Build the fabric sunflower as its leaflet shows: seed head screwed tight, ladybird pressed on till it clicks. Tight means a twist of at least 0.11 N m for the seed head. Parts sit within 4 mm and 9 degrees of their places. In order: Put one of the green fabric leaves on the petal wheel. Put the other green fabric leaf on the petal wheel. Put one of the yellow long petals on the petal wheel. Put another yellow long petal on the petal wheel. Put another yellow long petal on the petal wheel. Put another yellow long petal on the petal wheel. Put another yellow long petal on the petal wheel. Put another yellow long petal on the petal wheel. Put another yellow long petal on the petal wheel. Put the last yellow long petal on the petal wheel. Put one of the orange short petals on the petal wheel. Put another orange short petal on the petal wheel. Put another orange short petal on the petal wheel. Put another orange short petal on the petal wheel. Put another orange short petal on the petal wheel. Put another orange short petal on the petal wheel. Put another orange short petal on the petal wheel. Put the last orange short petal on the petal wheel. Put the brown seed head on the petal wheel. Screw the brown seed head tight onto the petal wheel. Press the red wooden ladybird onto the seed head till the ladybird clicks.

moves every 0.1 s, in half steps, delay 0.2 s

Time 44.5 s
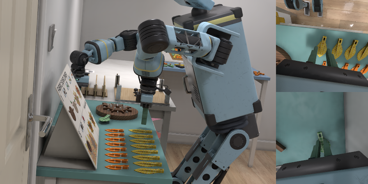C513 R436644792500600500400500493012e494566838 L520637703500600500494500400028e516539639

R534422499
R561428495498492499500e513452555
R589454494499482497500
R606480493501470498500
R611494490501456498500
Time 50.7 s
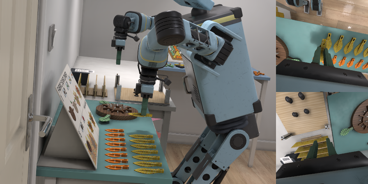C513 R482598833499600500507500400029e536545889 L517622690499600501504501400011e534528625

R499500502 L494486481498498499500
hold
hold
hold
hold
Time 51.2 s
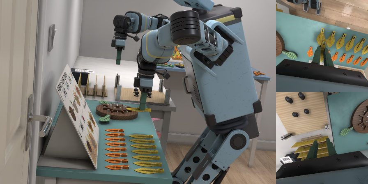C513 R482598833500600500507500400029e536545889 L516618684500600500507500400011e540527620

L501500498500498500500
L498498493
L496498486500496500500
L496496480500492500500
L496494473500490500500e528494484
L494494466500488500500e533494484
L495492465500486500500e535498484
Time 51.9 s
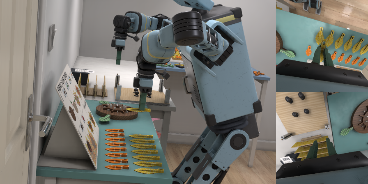C513 R482598833500600500507500400029e536545889 L515617681500600500511500401011e543527618

L496492461498486499500e538498481
L497492457498484499500e539504484
L498492455500482500500e544508483
L500492456500482500500e546508482
L501490454500480500500e545508485
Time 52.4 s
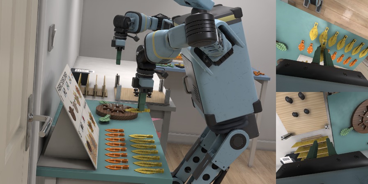C513 R482598833500600500507500400029e536545889 L514615670500600500526500403011e557528613

L503492454500480500500e547514484
L506494456500480500500e547518486
L508498458498478499500e542520487
L509500461498478499500e540524488
L509502465500478500500e539530490
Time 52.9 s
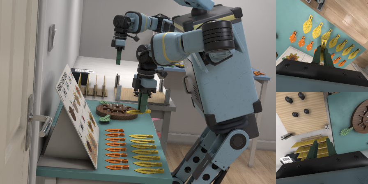C513 R482598833500600500507500400029e536545889 L515613658500600500543501410011e570532608

L509504472500480500500e537534489
L512508477498482499500e530534493
L510510482498482499500e525530494
L509518491500480500500e520542498
L507518498500482500500e518564496
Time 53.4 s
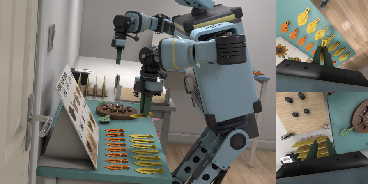C513 R482598833499600500507500400029e536545889 L518614650500600500558500419011e578540606

L505518504500488500500e511578499
L501516509500492500500e503570503
L497516516500494500500e492560506
L494516523e483552507
L492516531e476550509
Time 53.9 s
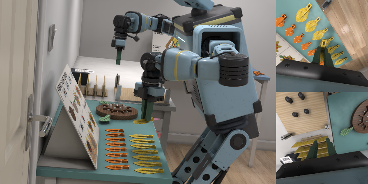C513 R482598833500600500507500400029e536545889 L519619650500600500569500428011e582556605

L489514534e471552511
L485512539500502500500e462546513
L484512543500504500500e457540515
L480508546500508500500e453536516
L482506549500510500500e449530519
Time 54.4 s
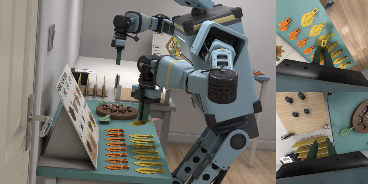C513 R482598833500600500507500400029e536545889 L516623660500600500569500428011e572572609

L482502549500510500500e449526519
L480498548502512501500e447518520
L480498546500514500500e447512520
L481494544500514500500e449506521
L482492540500514500500e451500520
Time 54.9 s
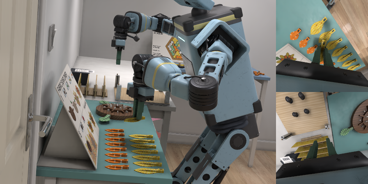C513 R482598833500600500507500400029e536545889 L511624672500600500562500422011e560578613

L485494539500514500500e454498518
L485490537502512501500e458494518
L487490534502512501500e463492515
L489492528500512500500e468490515
L490492524500510500500e470488513
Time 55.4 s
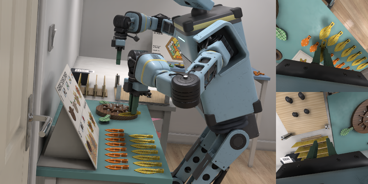C513 R482598833500600500507500400029e536545889 L506622684500600500551500414011e545578619

L491490520500508500500e475488511
L492492516500508500500e480492508
L494494513500506500500e485492506
L497498509501504498500e490494505
L496496505500502500500e493494502
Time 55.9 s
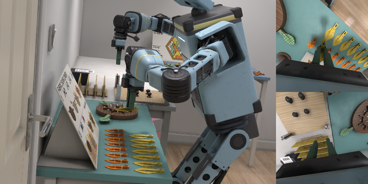C513 R482598833500600500507500400029e536545889 L503619690500600500543500410011e538575622

L499498502500502500500
hold
hold
hold
L492504523500486500500
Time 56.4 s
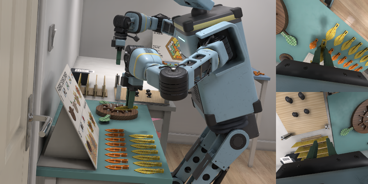C513 R482598833500600500507500400029e536545889 L503619691500600500541500409011e537574623

L486510548500468500500
L482514572500446500500
L478516585500428500500e437518568
L479516588500422500500e439512570
L478516585501418503500e450522574
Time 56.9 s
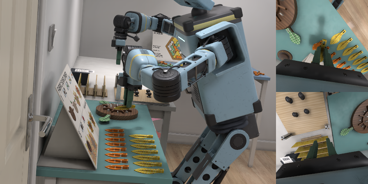C513 R482598833500600500507500400029e536545889 L500621703501600500567499426011e526580634

L480520586502418501500
L477522587502420501500
L477530587500434500500
L479536582500452500500
L487536559501474503500
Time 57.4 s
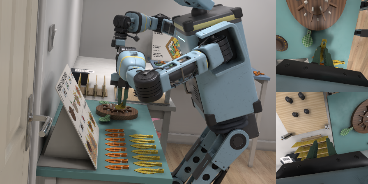C513 R482598833500600500507500400029e536545889 L494627727500600500600499492011e515588657

L492532531501492503500
L496520511
hold
hold
hold
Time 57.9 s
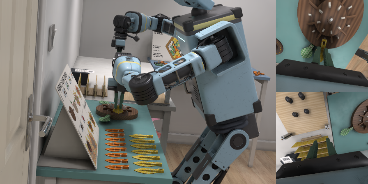C513 R482598833500600500507500400029e536545889 L491634738500600500600500508011e514592665

hold
L502502501
L502506501
L501510503
L501512504
L501512504
L501510503
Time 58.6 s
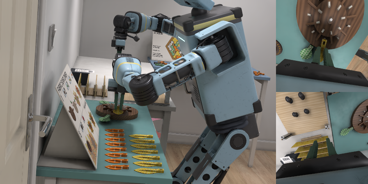C513 R482598833500600500507500400029e536545889 L491636739500600500600500508011e515593666

L500510500
L500512500
L500512500
L500512500
L498512499
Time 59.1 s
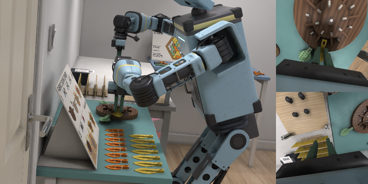C513 R482598833500600500507500400029e536545889 L492639739500600500600500508011e515594666

L498508499
hold
hold
L498500499
hold
hold
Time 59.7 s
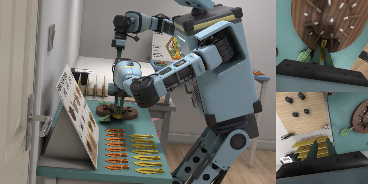C513 R482598833500600500507500400029e536545889 L492640739500600500600500508011e516595666

hold
L500500500
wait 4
L500500500500500500517
hold
hold
hold
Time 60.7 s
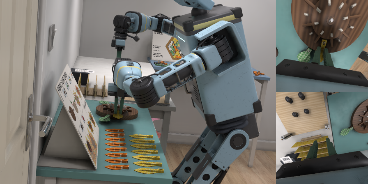C513 R482598833500600500507500400029e536545889 L492640739500600500600500508018e516595666

L501488496500502500500
L504464493500506500500
L516452470500524500500
L537456432500552500500
L551470410500574500500
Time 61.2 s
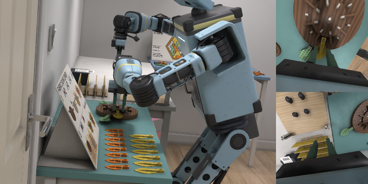C513 R482598833500600500507500400029e536545889 L493634736500600500600500499028e515592663

L553486404498584499500e535464400
L552498408498590499500e545462401
L551502410498592499500e554464406
L554502408498590499500e564462408
L555502404499588497500e576458410
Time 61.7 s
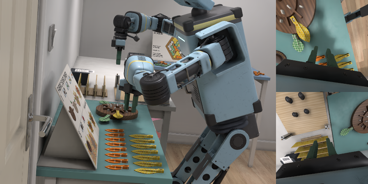C513 R482598833500600500507500400029e536545889 L507630711499600500570501428028e526583636

L552510406499578497500e587458415
L548526413498562499500e594464428
L537538434500542500500
L518542466500518500500
L506536489
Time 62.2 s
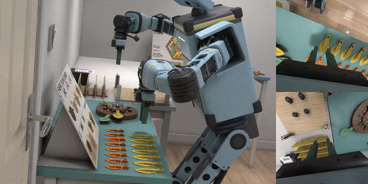C513 R482598833499600500507500400029e536545889 L520634689499600500515500401028e545574618

hold
hold
L500500500
hold
hold
hold
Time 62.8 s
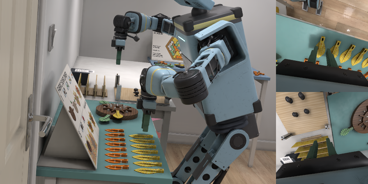C513 R482598833500600500507500400029e536545889 L521639686500600500511500401028e551574615

L501516504500502500500
L502532507
L503534505
L499524502
L500514500
L500504500
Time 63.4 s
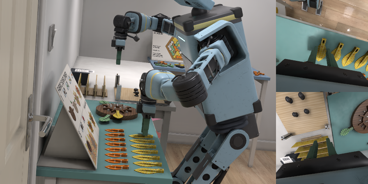C513 R482598833500600500507500400029e536545889 L522645687500600500510500401028e551578617

hold
hold
L500500500500500500478
hold
hold
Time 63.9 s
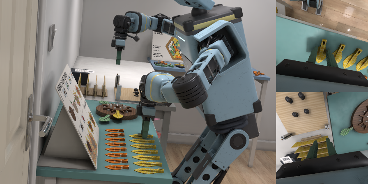C513 R482598833500600500507500400029e536545889 L522646687500600500510500401020e551578617

hold
L500496500
L500474500
L496448505500498500500
L482426523500488500500
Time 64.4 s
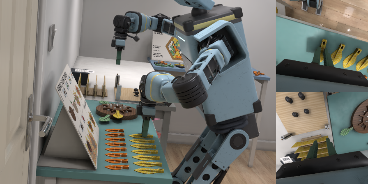C513 R482598833500600500507500400029e536545889 L522644687500600500510500401011e551577616

L464420545500476500500e432490532
L445444570501468498500
L431474587501464498500
L426490596500462500500
L424496597500460500500
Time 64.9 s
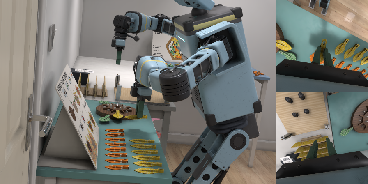C513 R482598833500600500507500400029e536545889 L510628702500600500533500406011e533578628

L426500596500460500500
L426500596501462503500e438508597
L424500595501464503500e444502597
L425502593502466501500e454502599
L429514586502474501500e465504594
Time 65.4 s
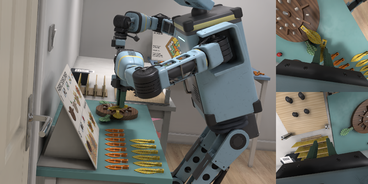C513 R482598833499600500507500400029e536545889 L491628725500600500562499422011e516582650

L439524575501482503500
L461536546
L480536521
L494526504
L498510499
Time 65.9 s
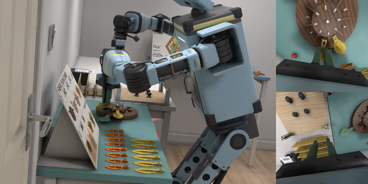C513 R482598833500600500507500400029e536545889 L477634744501600500575499434011e507583673

hold
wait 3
L500502500
L498506499500498500500
L499510497
L499512497500498500500
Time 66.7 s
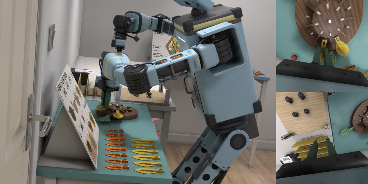C513 R482598833500600500507500400029e536545889 L476636744500600500575500434011e508585674

L499512497
L498510499
L500510500
L500512500
L500516500
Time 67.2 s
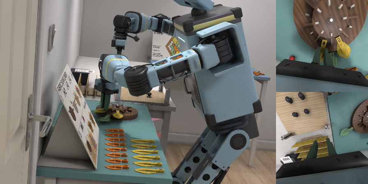C513 R482598833500600500507500400029e536545889 L476639744500600500576500435011e508586674

hold
L500504500
hold
hold
L500500500
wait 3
L500500500500500500517
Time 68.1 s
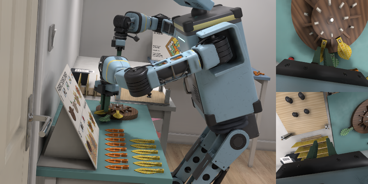C513 R482598833500600500507500400029e536545889 L476641744500600500576500435011e509587674

hold
hold
hold
L500498500
L501478496
L509454486500504500500
